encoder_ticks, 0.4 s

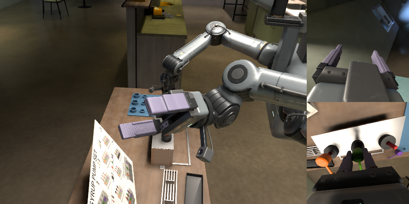R joints 103 27 -120 91 -66 12 -38, 527 -173 984, 0 0 -100, 20 -98 0, 35. L joints 20 130 -5 130 -65 -62 116, 434 584 1490, 64 74 22, 55 -25 -80, 94. Torso joints 477. Base. Camera 323 923 1748, 21 -82 -53, -96 -27 3
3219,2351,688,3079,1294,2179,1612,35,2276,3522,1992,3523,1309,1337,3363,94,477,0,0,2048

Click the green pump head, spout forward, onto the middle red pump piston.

3205,2348,683,3074,1303,2168,1612,24,2279,3523,1990,3523,1312,1339,3359,94,476,0,0,2048
